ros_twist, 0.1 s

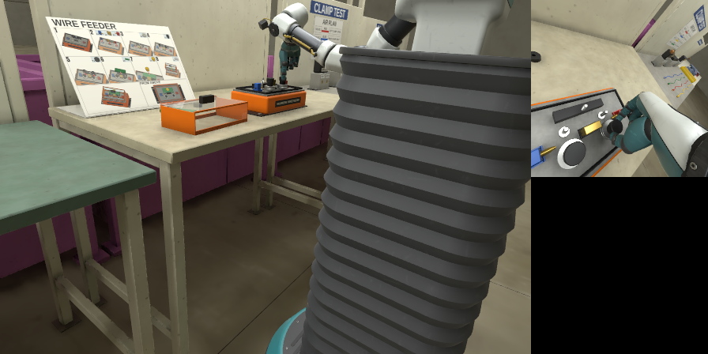R 567 -335 967, 1 2 -100, 59 -81 -1, 11, tips 14 28 124, 16 65 125, 7 44 63, -10 42 57, -22 41 51. Base. Camera -147 739 1089, 54 -75 -38, -80 -60 6

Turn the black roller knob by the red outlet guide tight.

twist: {linear: {x: -0.003, y: -0.001, z: 0.009}, angular: {x: -0.05, y: 0.06, z: -1.91}}
gripper: {position: 0.000}
thumb: {thumb_x: 0.000, thumb_y: 0.000, thumb_z: 0.000}
index: {index_x: 0.000, index_y: 0.000, index_z: 0.000}
middle: {middle_x: 0.000, middle_y: 0.000, middle_z: 0.000}
ring: {ring_x: 0.000, ring_y: 0.000, ring_z: 0.000}
little: {little_x: 0.000, little_y: 0.000, little_z: 0.000}
cmd_vel: {linear: {x: 0.000, y: 0.000}, angular: {z: 0.00}}
